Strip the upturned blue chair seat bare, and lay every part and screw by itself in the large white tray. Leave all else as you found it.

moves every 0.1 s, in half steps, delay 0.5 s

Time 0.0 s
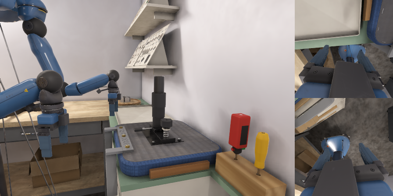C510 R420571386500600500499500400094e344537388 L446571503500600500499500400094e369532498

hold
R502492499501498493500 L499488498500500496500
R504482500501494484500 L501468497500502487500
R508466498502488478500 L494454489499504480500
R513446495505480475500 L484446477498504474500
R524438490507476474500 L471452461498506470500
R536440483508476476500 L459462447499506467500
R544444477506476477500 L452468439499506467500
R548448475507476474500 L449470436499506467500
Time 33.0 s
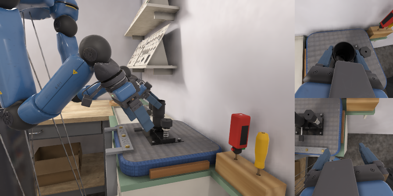C510 R495541369547585525547500412094e405536374 L515544449576564495493500400067e401536480

L499474572500492500500
L499492598500488500500
L501504610500486500500
L504516611500486500500
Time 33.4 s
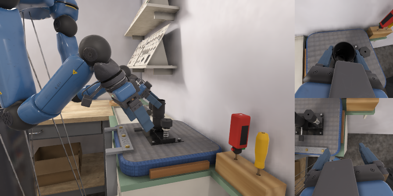C510 R495541369547585525547500412094e405536374 L515542449577564495493500400067e402536480

L508526606502486499500
L511532603502486499500
L511536603500486500500
L511538603500486500500
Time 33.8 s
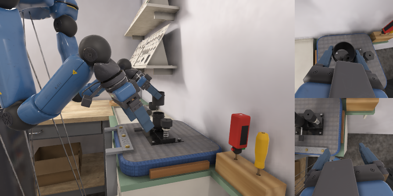C510 R495541369547585525547500412094e405536374 L515536463577564499498500400067e402536482

L512538604500488500500
L512536604502488499500
L510534605502486499500
L507532605500486500500
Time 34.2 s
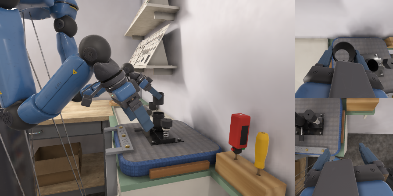C510 R495541369547585525547500412094e405536374 L516541487577564506508500400067e399537485

L505530605500486500500
L504530606501486502500
L502528607501486502500
L499524606502486499500
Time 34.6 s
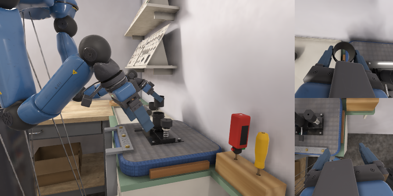C510 R495541369547585525547500412094e405536374 L519549510576564513517500402067e400536487

L497524607502486499500
L496522608500488500500
L496520608500488500500
L495520607500486500500
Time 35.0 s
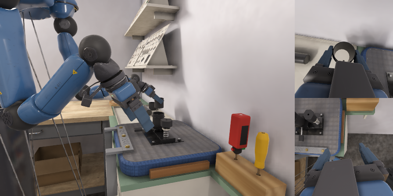C510 R495541369547585525547500412094e405536374 L520557534574564521528500404067e405535491

L495520607500486500500
L494520605501486502500
L495520602501488502500
L493524582500490500500
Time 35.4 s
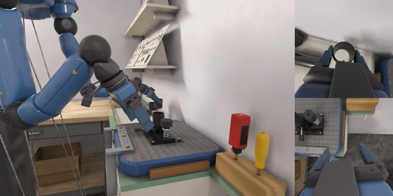C510 R495541369547585525547500412094e405536374 L520562558571564528537500407067e411533499

L495528559500492500500
L498534535
L498538517
L497538508
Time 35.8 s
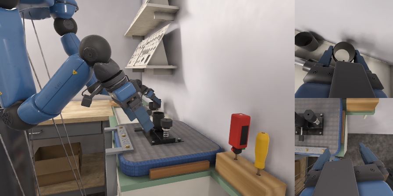C510 R495541369547585525547500412094e405536374 L519567582568564535546500411067e418529509

L498534505
L499520503
L497508499500500500511
hold
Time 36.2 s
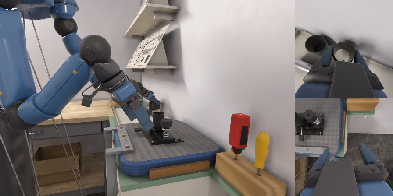C510 R495541369547585525547500412094e405536374 L518574596566564539551500414067e423524518

hold
L500498500
hold
hold
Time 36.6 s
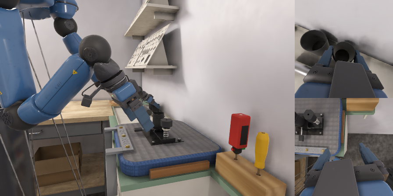C510 R495541369547585525547500412094e405536374 L518581598566564539551500414067e424522520

hold
hold
L490474494
L479448486500500500510
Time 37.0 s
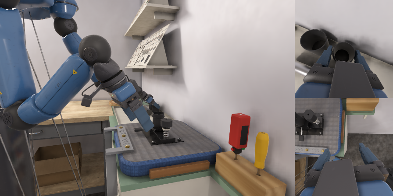C510 R495541369547585525547500412094e405536374 L518581598566564539551500414078e424522520

L470428477
L467420467
L472446438499506503500
L482480405500512504500
L486498390498514505500
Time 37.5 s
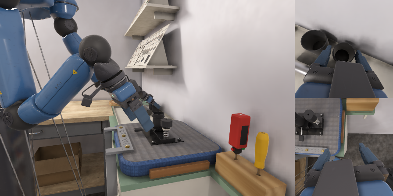C510 R495541369547585525547500412094e405536374 L517579597566564539551500414078e423523519

L486502388498514505500
L487502389498514505500
L486502388498514505500
L486502388498514505500
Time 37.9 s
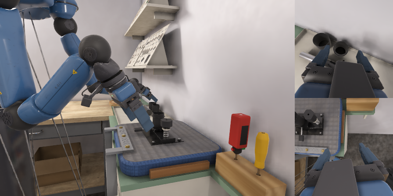C510 R495541369547585525547500412094e405536374 L510565588566565538549500413088e415530510

L486500388498514505500
L489498388498514505500
L492494389498514505500
L494488388497514506500
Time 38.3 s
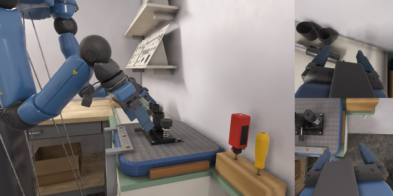C510 R495541369547585525547500412094e405536374 L507564564567568531540502409088e405535498

L496482389497514506500
L499478390498514505500
L500474392498514505500
L499472390498514505500
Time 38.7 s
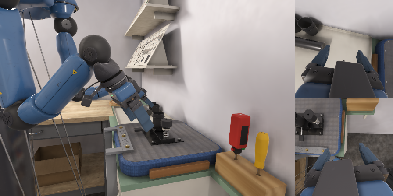C510 R495541369547585525547500412094e405536374 L504564540566571524531502405088e395537488

L501472389497514506500
L502474391497516506500
L502472391498516505500
L502472391498514505500
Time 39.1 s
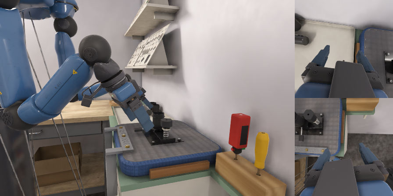C510 R495541369547585525547500412094e405536374 L502561519565574517523502403088e390537485

L501470389497514506500
L499472390497514506500
L503474393498514505500
L513492399498514505500
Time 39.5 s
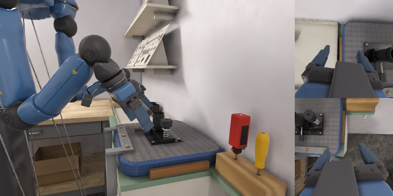C510 R495541369547585525547500412094e405536374 L502554492563577509511502401088e390537485

L524512413498512505500
L529526447
L526532477498504501500
L517522493
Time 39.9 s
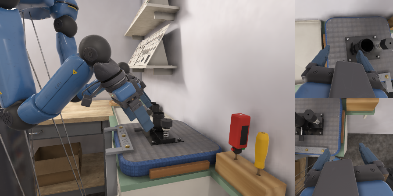C510 R495541369547585524547500412094e405536374 L502548468560580502501501400088e397537483

hold
hold
L498500501
L502504499
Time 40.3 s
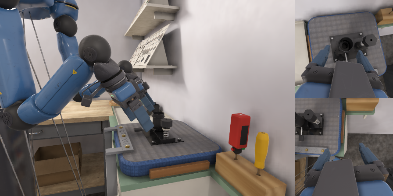C510 R495541369547585525547500412094e405536374 L505548451558582497494501400088e405535478

L512516498
L522530500
L525536500
L521530498
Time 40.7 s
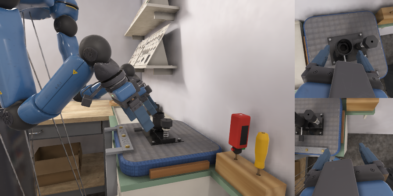C510 R495541369547585525547500412094e405536374 L508552449558582496493500400088e406535478

L512518498
L504506500
hold
hold
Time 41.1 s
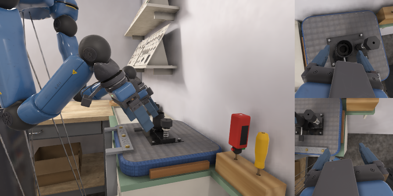C510 R495541369547585525547500412094e405536374 L511556449557582496493500400088e407535478

L500500500500500500460
L500500500500500500460
L500500500500500500460
hold
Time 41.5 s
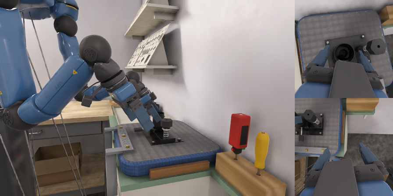C510 R495541369547585525547500412094e405536374 L514560449557582496493500400088e408535478

L500500500500500500460
L500500500500500500460
L500500500500500500490
L500500500500500500490
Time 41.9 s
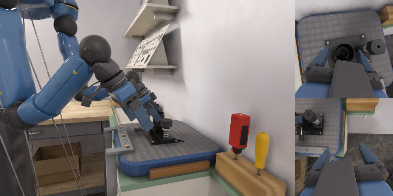C510 R495541369547585525547500412094e405536374 L514560449558582496493500400087e408535478

L500500500500500500490
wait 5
L498472501
L498444501
L500424500
L498422510500498500500
L494450548501496502500
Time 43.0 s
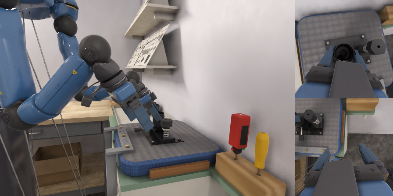C510 R495541369547585525547500412094e405536374 L514560449558582496493500400062e408535478

L492484588500494500500
L495506607500492500500
L501518610500490500500
L508528606500490500500
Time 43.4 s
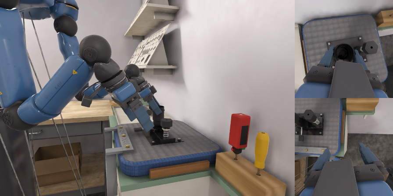C510 R495541369547585525547500412094e405536374 L514550449558582496492500400062e411534477

L513534604500490500500
L517534602502490499500
L517534602502492499500
L515532603502492499500
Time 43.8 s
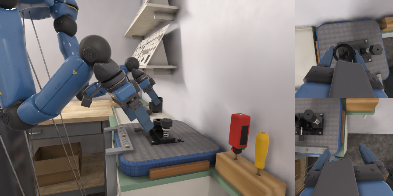C510 R495541369547585525547500412094e405536374 L513544465557582498497500400062e410534480

L513532604500490500500
L514530605500490500500
L513528606502490499500
L510524605502492499500
